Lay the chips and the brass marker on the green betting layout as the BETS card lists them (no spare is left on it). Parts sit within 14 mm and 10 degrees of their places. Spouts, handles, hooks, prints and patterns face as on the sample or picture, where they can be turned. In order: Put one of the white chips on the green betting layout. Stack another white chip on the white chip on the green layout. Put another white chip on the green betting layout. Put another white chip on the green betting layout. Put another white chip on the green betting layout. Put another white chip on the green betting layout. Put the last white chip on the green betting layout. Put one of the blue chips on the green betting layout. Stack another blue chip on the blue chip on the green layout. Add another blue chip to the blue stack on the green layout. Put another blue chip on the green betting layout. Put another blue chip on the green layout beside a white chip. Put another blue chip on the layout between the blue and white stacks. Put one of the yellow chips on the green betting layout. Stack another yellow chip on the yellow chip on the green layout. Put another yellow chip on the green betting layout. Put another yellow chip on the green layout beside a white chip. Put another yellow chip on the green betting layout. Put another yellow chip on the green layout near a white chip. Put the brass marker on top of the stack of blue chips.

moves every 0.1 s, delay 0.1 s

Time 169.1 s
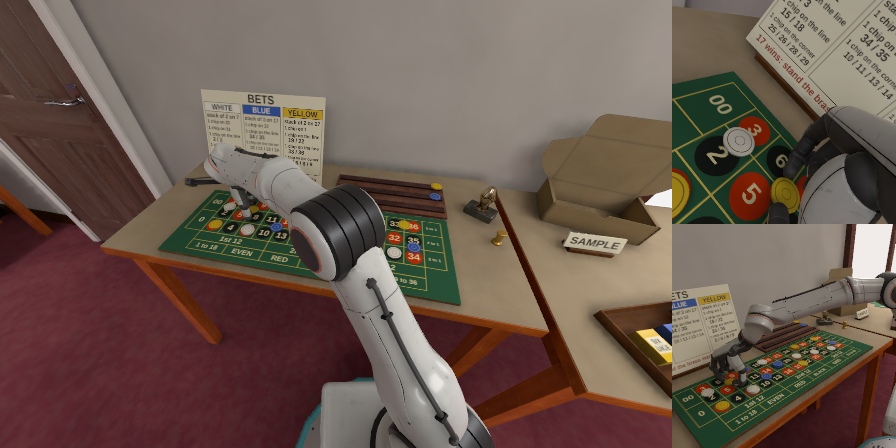C544 R427640413500600500490500600021t524536655i524594657m509563593r486559583l470558575e500555303

R506479496500503500500t500500499m500499507r500500504l500498505
R512474492500505500500t500501500i499501500m500500508r500500505l500498505
R523474485500506500500m500500508r499500505l501499506
R533478479500507500500l501499503
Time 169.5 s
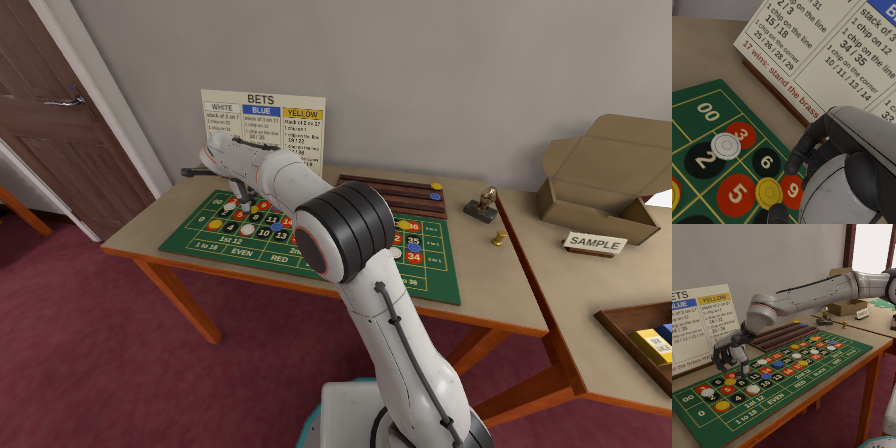C544 R430632411500600500495500600023t524536655i524597657m509562601r486559588l469556580e503553300

R542485474500508500500m500500503r500500503l501500503
R546491472500508500500r500500503
R549496472499509499500m500500501r500499502
R551499473499509499500r500499502l500500501
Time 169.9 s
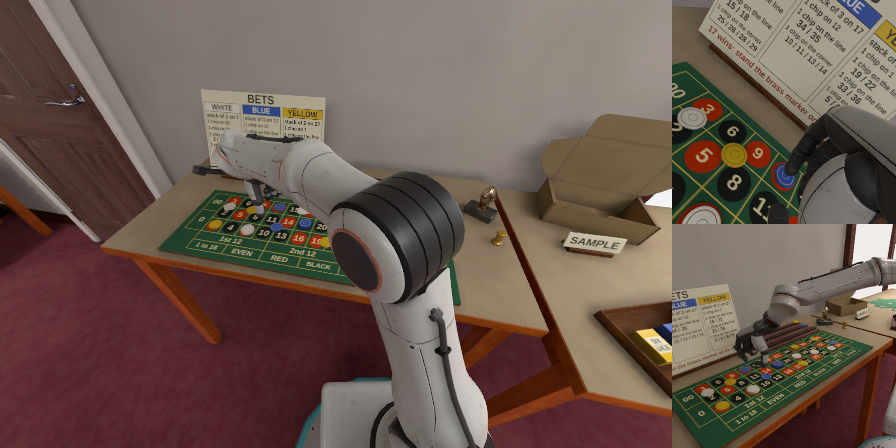C544 R448626400499600501507499600022t524536655i524597657m509562605r486559592l470555584e514542288

R551500475499509499500r500499501
R552500476499509499500
R552500477498509499500
R553500477499509499500
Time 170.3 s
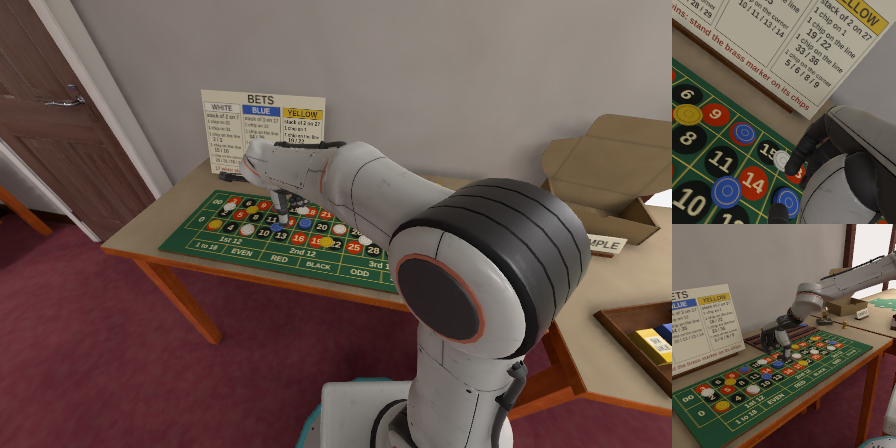C544 R469626390499600501521499598022t524536655i524597657m509562605r486557593l470555585e526536275

R552500479499508498500
R554500480499508498500
R554500482499509499500
R554500484499509499500
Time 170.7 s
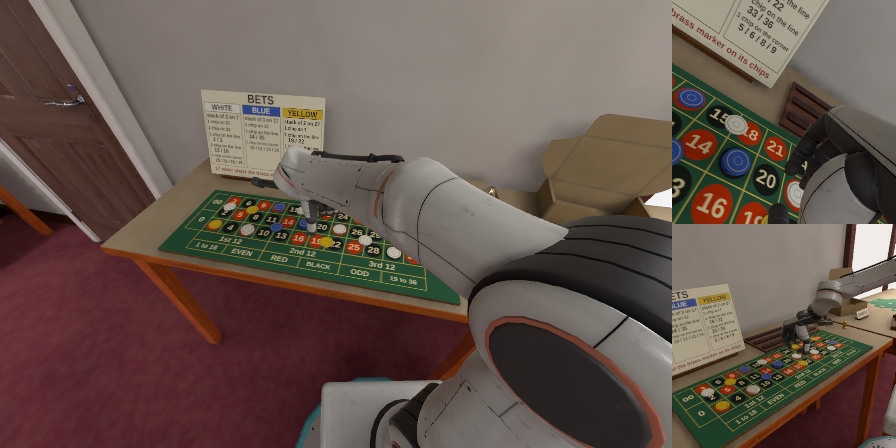C544 R492626381499600501532499595022t524536655i524597657m509562605r486557593l470555585e536533263

R555500485499509499500
R555500486499509499500
R556500487499509498500
R555500489499509498500
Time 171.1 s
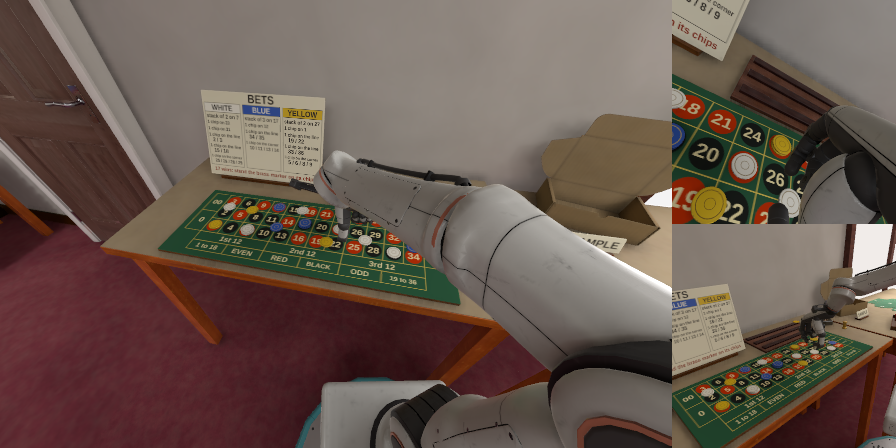C544 R514626374499600501544500590022t524536655i524597657m509562605r486557593l470555585e542533250

R556500491500509499500
R557500492500509499500
R557500493499509498500
R557499494499510498500
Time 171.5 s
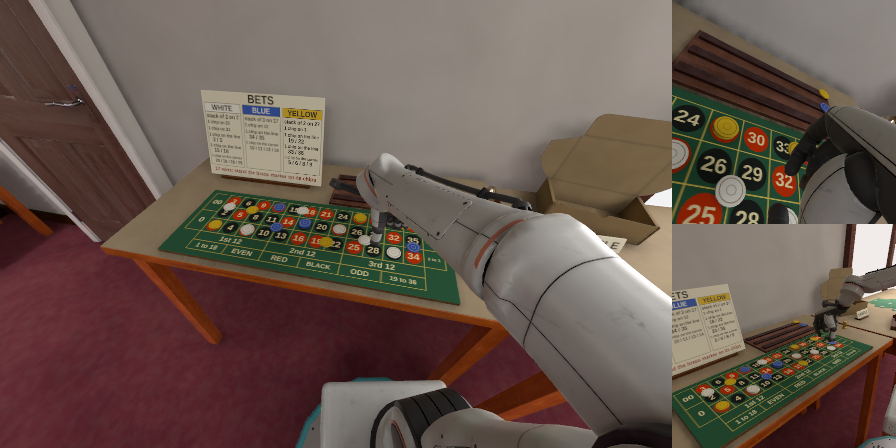C544 R538626370498600500556500583022t524536655i524597657m509562605r486557593l470555585e542535241

R557499496500509498500
R556500498500509498500
R557500499500509498500
R557500500500509499500
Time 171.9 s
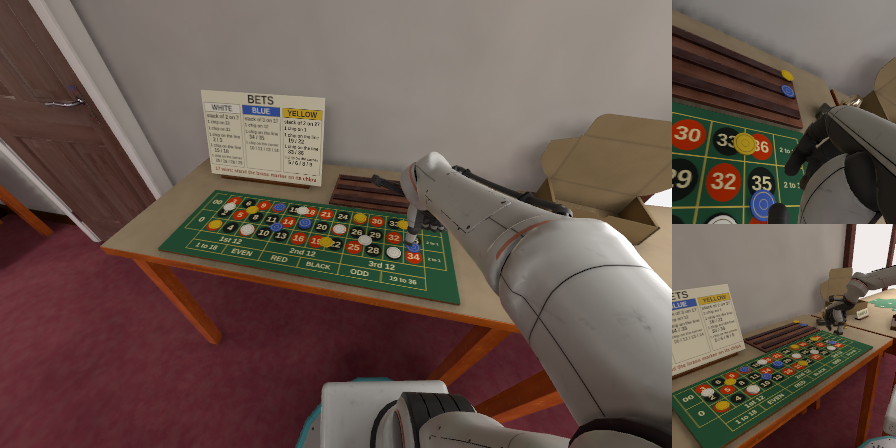C544 R562626369499600500566501575022t524536655i524597657m509562605r486557593l470555585e538535240

R557500502500509499500
R556500503500509498500
R557499504500509498500
R557499505500509498500
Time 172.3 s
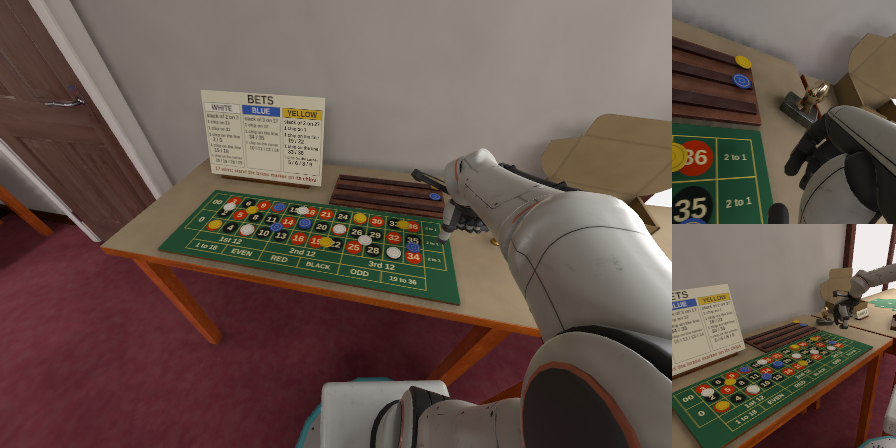C544 R586626369498600500575501566022t524536655i524597657m509562605r486557593l470555585e535534247

R556500507500509498500
R555500508500509498500
R554500509501509498500
R551500509501509498500
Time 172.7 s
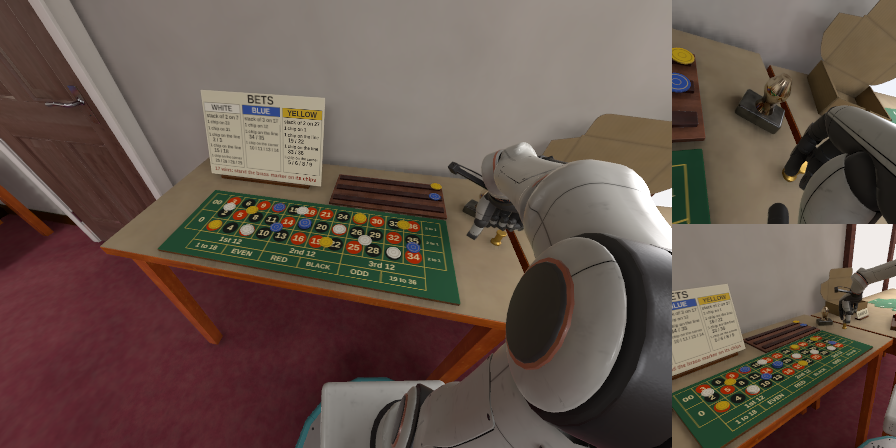C544 R610626372498600500583502556022t524536655i524597657m509562605r486557593l470555585e539533259

R542501508500507498500
R533503507500505498500
R521505505501504498500
R511506503
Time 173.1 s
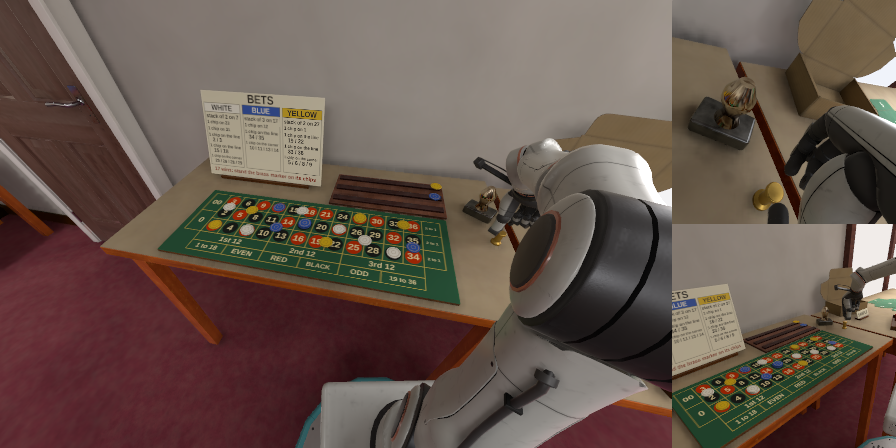C544 R626627375499600500588501548022t524536655i524597657m509562605r486557593l470555585e545534270

R505504501
hold
hold
hold
